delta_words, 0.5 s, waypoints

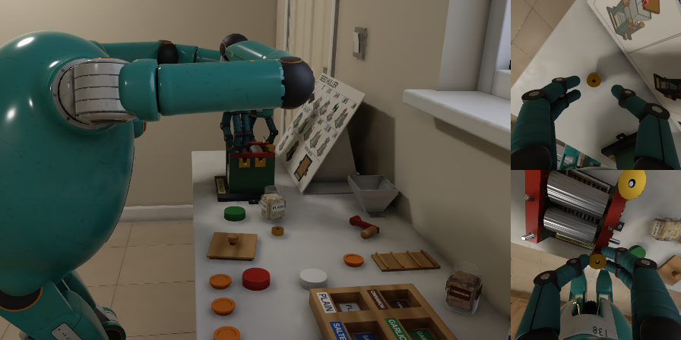R -49 328 1179, -2 100 -1, 50 0 -86, 16, tips 0 -17 145, 12 16 146, -12 18 146. L 22 413 1516, 0 100 0, 79 0 -62, 45, tips 0 32 145, 12 -31 147, -12 -30 147. Base. Camera 1284, 1 32 95, 100 -2 0

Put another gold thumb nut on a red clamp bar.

R down 1 close 15t500514494i500490496m500487496 L left 1 down 24 away 1 tipaway 0 close 8t500496500i500505500m500505500 B500500500
